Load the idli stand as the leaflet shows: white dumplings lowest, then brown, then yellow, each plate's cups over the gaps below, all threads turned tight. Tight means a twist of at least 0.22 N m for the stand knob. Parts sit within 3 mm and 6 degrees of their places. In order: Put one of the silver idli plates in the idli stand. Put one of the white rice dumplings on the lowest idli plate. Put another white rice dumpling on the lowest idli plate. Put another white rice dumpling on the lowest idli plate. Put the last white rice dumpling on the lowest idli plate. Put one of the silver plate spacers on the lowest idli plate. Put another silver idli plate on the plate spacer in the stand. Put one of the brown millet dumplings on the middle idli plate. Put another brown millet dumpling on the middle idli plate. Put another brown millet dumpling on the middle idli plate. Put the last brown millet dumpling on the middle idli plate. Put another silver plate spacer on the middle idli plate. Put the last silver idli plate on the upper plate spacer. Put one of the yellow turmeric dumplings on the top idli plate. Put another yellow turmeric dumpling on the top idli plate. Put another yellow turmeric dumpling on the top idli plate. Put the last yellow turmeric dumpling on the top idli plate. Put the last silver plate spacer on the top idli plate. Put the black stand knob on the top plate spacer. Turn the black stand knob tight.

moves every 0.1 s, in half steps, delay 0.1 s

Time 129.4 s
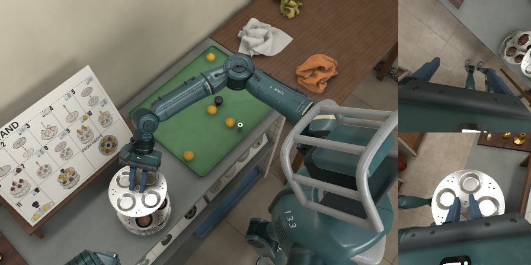C559 R456774359486578440403500523021e528723431 L448750287499600501527500596110e498711233

R500506500e497496497
R500502500
hold
hold
R500522500
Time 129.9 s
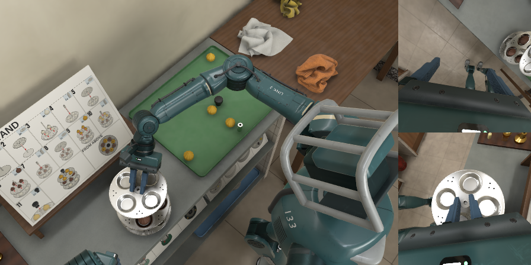C559 R456776359486578440403500523021e528723431 L448750286499600501527500596110e498712233

R500544500
R500564500
R499566501
R500554500e493526495
R500532500500500500512e496510496
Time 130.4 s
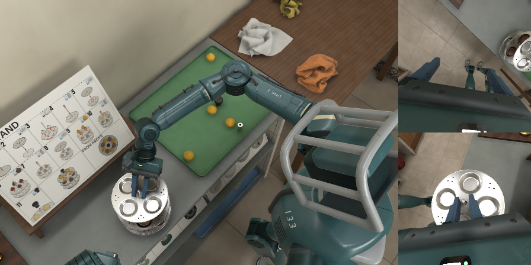C559 R456787359486578440403500523021e528729430 L448750287499600501527500596110e498711233

R500512500
R500506503
hold
hold
hold
